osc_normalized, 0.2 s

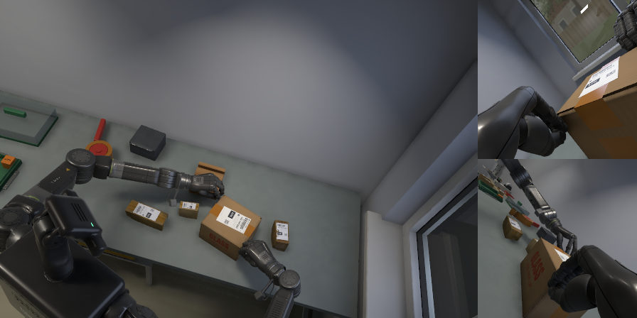R 489 -300 101, 17 53 -83, 26 79 56, 0, tips 15 41 124, 21 51 125, 4 46 123, -13 51 122, -28 53 109. L 634 -95 98, 38 -55 -75, -42 62 -67, 0, tips 12 -37 124, 21 -44 123, 4 -49 124, -13 -51 122, -28 -53 110. Base. Camera -140 -444 1387, 59 24 -77, 54 -82 16

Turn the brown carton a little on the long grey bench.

[-0.029, 0.027, 0.000, 0.000, 0.000, 0.000, 1.00, 0.000, 0.000, 0.000, 0.000, 0.000, 0.000, 0.000, 0.000, 0.000, 0.000, 0.000, 0.000, 0.000, 0.000, 0.000, 0.005, -0.007, 0.000, 0.000, 0.000, 0.000, 1.00, 0.000, 0.000, 0.000, 0.007, -0.008, 0.006, 0.000, 0.000, 0.000, 0.000, 0.000, 0.000, 0.000, 0.000, 0.000, 0.000, 0.000, 0.000]
